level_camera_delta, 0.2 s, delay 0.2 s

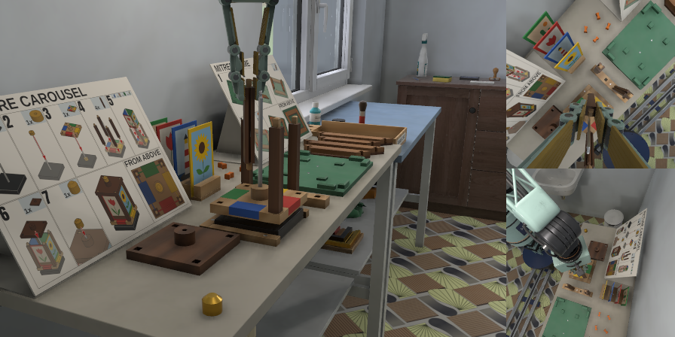R -8 131 1041, 0 100 0, 98 0 18, 19. Camera 384, 0 27 96, 100 0 0

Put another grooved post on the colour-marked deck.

R495507492500559501489
